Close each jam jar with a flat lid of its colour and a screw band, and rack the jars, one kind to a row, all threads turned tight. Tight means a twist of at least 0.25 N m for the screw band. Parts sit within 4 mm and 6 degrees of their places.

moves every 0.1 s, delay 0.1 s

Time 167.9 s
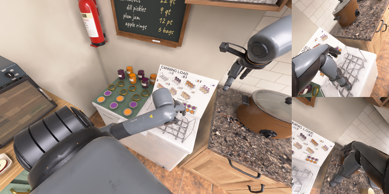C548 R588578341500600500564500577096t517487622i529606623m506607625r482607621e612534241 L543633329498600500415498448096t517513622i529394623m506393625r482393621e445622295

L509498490500502498500
L503499496500501499500
hold
hold
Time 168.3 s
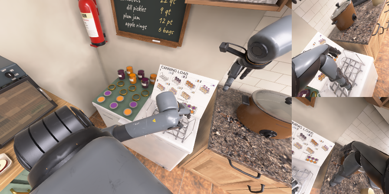C548 R588578341500600500564500577096t517487622i529606624m506607625r482607621e612534240 L546632326500600500413500450096t517513622i529394623m506393625r482393621e446622294

hold
B500500503
B499500509
B497500518
B496500527
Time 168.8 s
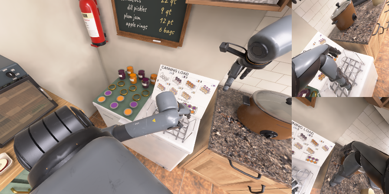C548 R588578341500600500564500577096t517487622i529606623m506607625r482607621e611534241 L546632326500600500413500450096t517513622i529394623m506393625r482393621e445622294

R497499500 B495500535
R497499501 B494500541
B493500547
L499500500 B492500553
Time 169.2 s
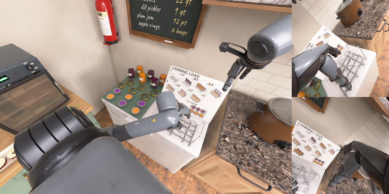C548 R588578341500600500564500577096t517487622i529606623m506607625r482607621e611534243 L546632326500600500413500450096t517513622i529394623m506393625r482393621e444622293

B491500559
L499499500 B490499565
R498500500 B489499570
B489499574
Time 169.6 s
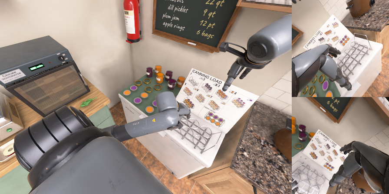C548 R588578341500600500564500577096t517487622i529606623m506607625r482607621e610534244 L545632326500600500413500450096t517513622i529394623m506393625r482393621e443622293

B488499578
B488499580
L499500499 B488499582
R499499499 B487499583
